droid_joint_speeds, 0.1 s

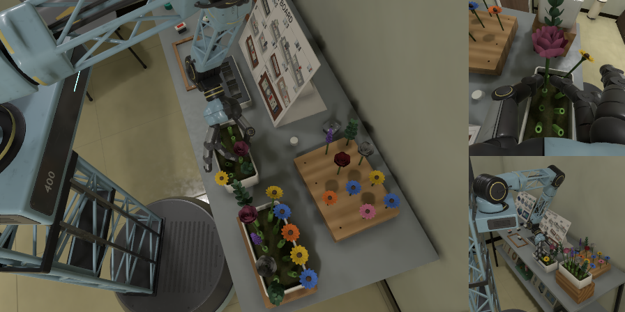R joints -33 90 25 102 95 -77 101, 410 210 125, 32 -74 -59, -90 -44 7, 10, tips 0 -18 175, 30 104 171, 0 15 178, -30 104 171. Torso joints 884. Camera 568 -251 1094, -16 42 -90, 99 4 -16

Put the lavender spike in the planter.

[-0.05, -0.05, 0.07, 0.01, 0.08, -0.06, -0.01, 0.92, 0.000, 0.000, 0.000, 0.000, 0.030, -0.025, 0.000, 0.000, 0.000, 0.000, 0.033, -0.020, 0.000]
